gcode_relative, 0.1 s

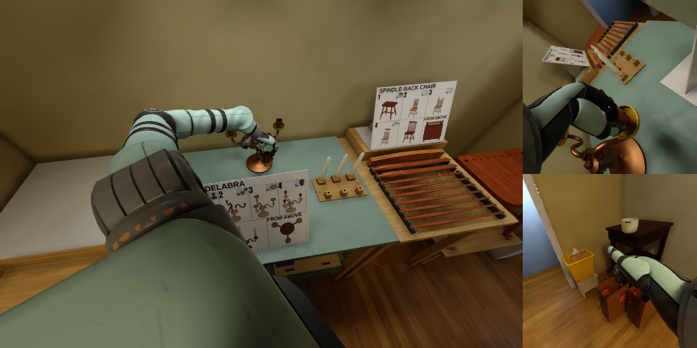R 278 -708 336, 74 6 -67, 8 -100 0, 0, tips 54 81 67, 19 68 88, 4 70 94. L 403 531 200, -1 4 -100, -91 41 3, 23, tips 15 -21 104, 20 -57 105, 5 -57 105. Base. Head 54 50. Camera 38 61 787, 37 52 -77, 81 -59 0

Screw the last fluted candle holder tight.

T1 G91 G1 X-0.5 Y0.1 Z0.2
T2 G91 G1 X-0.5 Y0.1 Z0.3 A-0.1 B0.5 C-11.4 S8.4
